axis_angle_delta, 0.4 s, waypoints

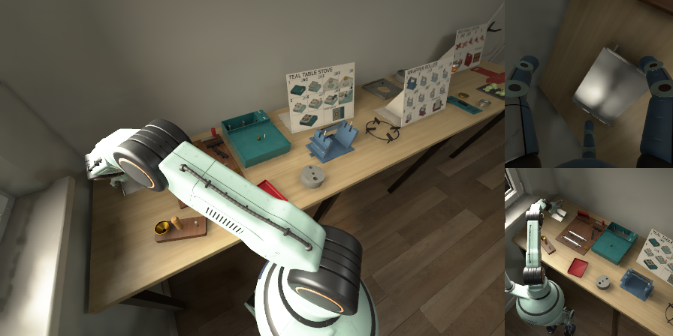R 740 192 74, 60 -17 -78, -75 20 -62, 142, tips 0 -80 147, 69 40 147, -69 40 147. Base. Camera 25 158 700, 46 -43 -78, -69 -73 0

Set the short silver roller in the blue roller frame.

position: -1.5 -1.1 4.0; rotation: 0.53 0.03 -0.85 17.1; gripper: 10.9; thumb: 0.0 1.5 0.0; index: -1.8 -1.1 0.0; middle: 1.8 -1.1 0.0
